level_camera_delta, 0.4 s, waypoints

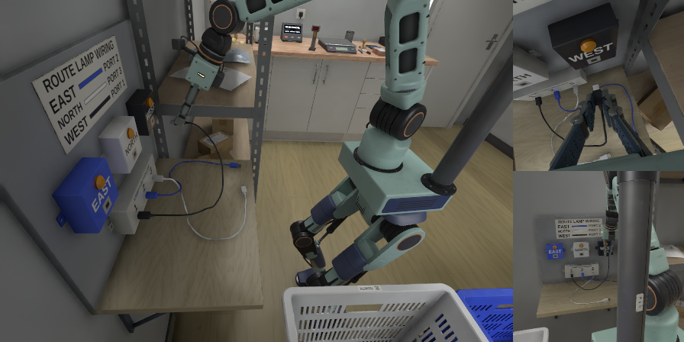R -184 340 651, -46 89 -1, -1 0 100, 15. Base. Camera 1426, 5 62 78, 100 -7 0

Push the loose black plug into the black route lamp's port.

R471506506500494501485 B500500500
